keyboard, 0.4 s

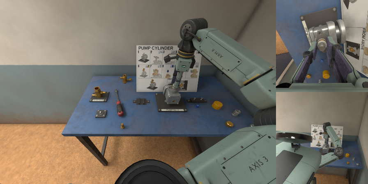R 202 336 428, 0 100 0, 23 0 97, 22. Base. Camera 494, 0 69 73, 100 0 0

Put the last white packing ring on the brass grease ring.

> z12
